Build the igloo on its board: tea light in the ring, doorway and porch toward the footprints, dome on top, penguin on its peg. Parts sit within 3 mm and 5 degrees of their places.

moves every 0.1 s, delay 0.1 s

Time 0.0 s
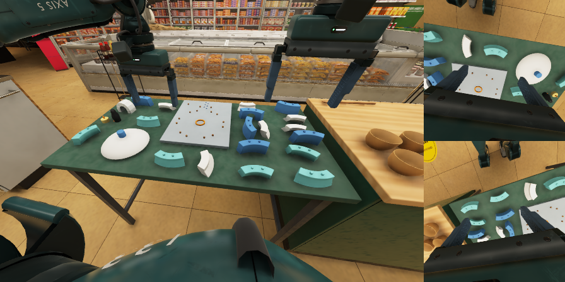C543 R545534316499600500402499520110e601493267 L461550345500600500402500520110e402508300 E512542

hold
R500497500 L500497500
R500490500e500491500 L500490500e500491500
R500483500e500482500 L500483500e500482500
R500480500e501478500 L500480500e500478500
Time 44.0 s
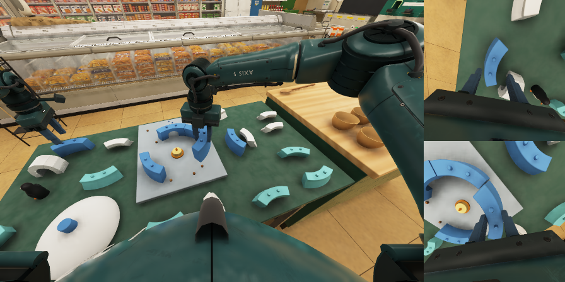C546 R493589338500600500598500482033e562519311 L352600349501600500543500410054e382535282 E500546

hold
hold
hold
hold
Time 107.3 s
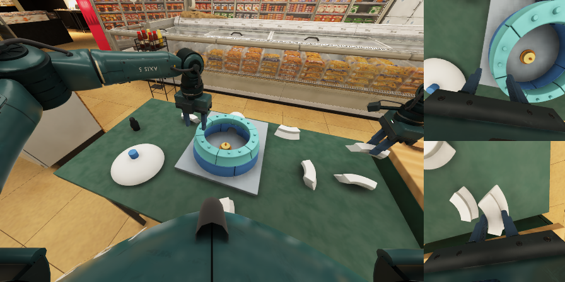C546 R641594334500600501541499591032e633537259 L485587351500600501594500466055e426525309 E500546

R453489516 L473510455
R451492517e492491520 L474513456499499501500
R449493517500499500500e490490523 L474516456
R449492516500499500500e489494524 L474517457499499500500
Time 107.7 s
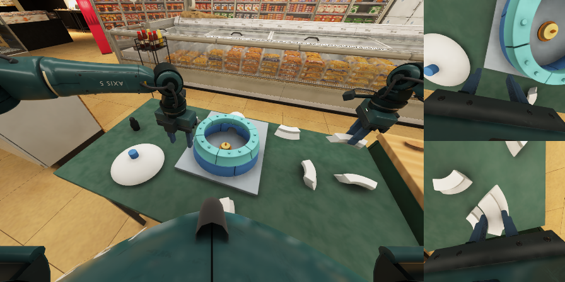C546 R621589341500600501540499592032e631534265 L474591332500600500595500468055e409524302 E500546

R449492516e487495526 L475517457
R449493517500499501500e485493526 L476517459499499500500
R449493517 L478516462
R450493517500499500500 L481513469500499500500
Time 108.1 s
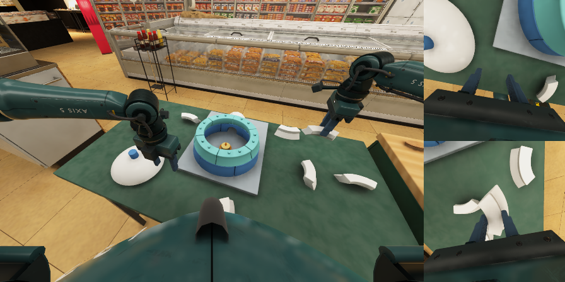C546 R599586348500600500539500592032e625531275 L464598314500600500595500469055e395527294 E500546

R450493516 L488508479500499500500
R449492517 L494504489
R450492517 L498502496
R450493516500499500500
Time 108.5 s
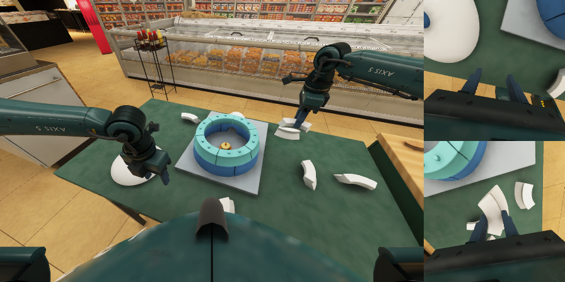C546 R577583355500600500538500592032e615529288 L459601306500600500595500470055e388529288 E500546

R449493516e467493526
R449493517500499500500e463491525
R449494517
R449496517500499501500
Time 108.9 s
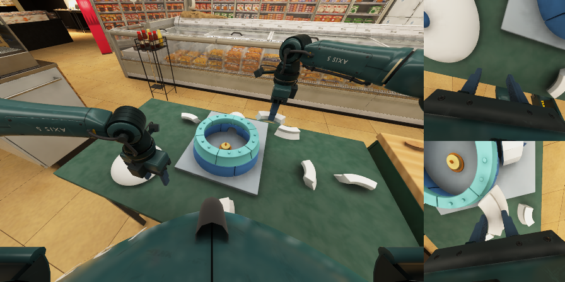C546 R555580362500600499537501593032e601526300 L459602306500600500595500470055e388529288 E500546

R450498517
R451500516501499500500
R453500515501499500500
R460500512
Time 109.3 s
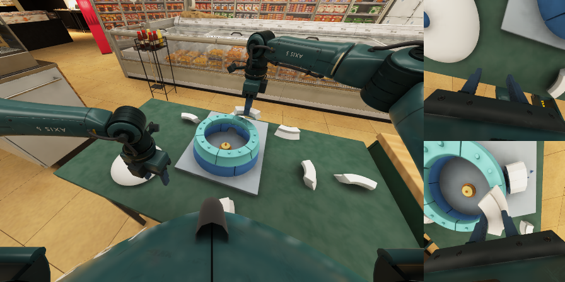C546 R533580369500600499536501593032e582526309 L459602307500600500595500470055e388529288 E500546

R475501508
R487501505
hold
hold
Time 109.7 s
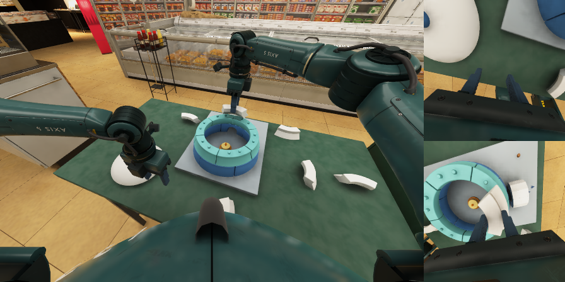C546 R523580372499600499535501593032e569527312 L459602307500600500595500470055e388529288 E500546

hold
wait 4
R500501500
R500504500
R500507500500499500500
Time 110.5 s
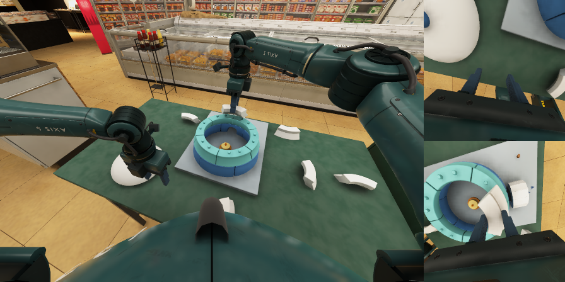C546 R523580372499600500536501593032e568527312 L459602307500600500595500470055e388529288 E500546

R501509499
R501509499
R500508500
R500506500
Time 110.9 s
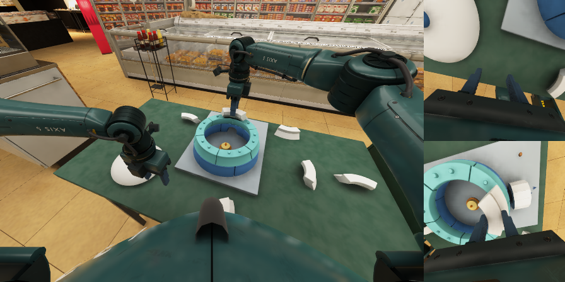C546 R523584372499600499535501594032e569529312 L459602307500600500595500470055e388529288 E500546

R500505500
R500503500
hold
R500501500
hold
